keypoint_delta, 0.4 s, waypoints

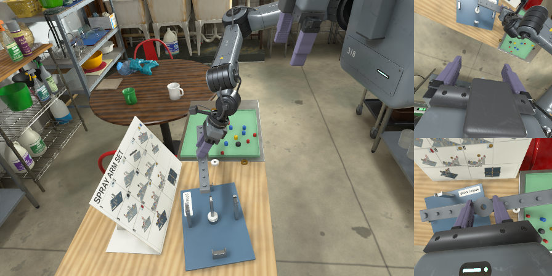R -74 629 717, -50 87 -4, -7 0 100, 43. L 163 233 586, -17 98 11, -13 -13 98, 94. Base. Camera 1687, -5 63 78, 100 8 0

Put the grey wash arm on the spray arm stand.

R513483407504500503500501483 L500500500500500500500500500 B500500500
